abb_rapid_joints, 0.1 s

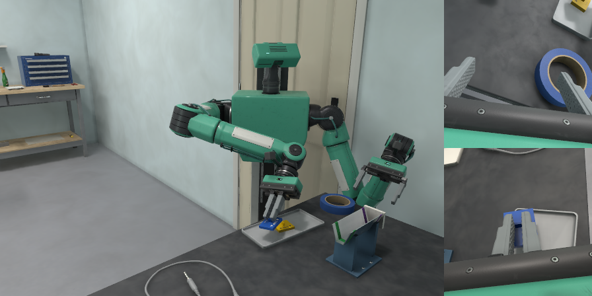R joints 99 5 -105 91 -132 92 122, 684 33 874, 75 -28 -60, -46 -87 -17, 11. L joints 13 20 33 135 65 -110 166, 470 359 870, 64 -47 -61, -52 -85 11, 110. Torso joints 471. Camera 1533 51 1327, -94 -17 -29, -18 98 -1
T_ROB_R: MoveAbsJ [99.4,4.8,-105.4,90.9,-131.6,92.4,122.4], vmax, fine, tool0;
T_ROB_R: g_MoveTo 10.9;
T_ROB_L: MoveAbsJ [12.9,19.7,33.2,134.5,64.5,-110.5,165.9], vmax, fine, tool0;
T_ROB_L: g_MoveTo 110.0;
Set_torso [471.1];

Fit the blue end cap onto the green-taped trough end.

T_ROB_R: MoveAbsJ [99.1,8.8,-101.7,92.6,-132.1,84.3,120.7], vmax, fine, tool0;
T_ROB_R: g_MoveTo 0.0;
